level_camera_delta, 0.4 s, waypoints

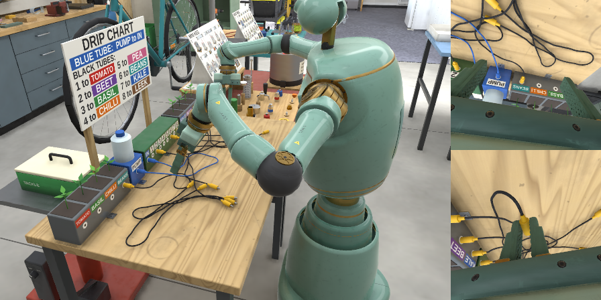R -5 595 1479, -4 95 -32, 99 0 -11, 13. L -128 526 890, -40 90 13, -30 1 -95, 110. Base. Camera 692, -1 49 87, 100 2 0

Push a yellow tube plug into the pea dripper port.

R471500531500584500487 L500500500 B500500500
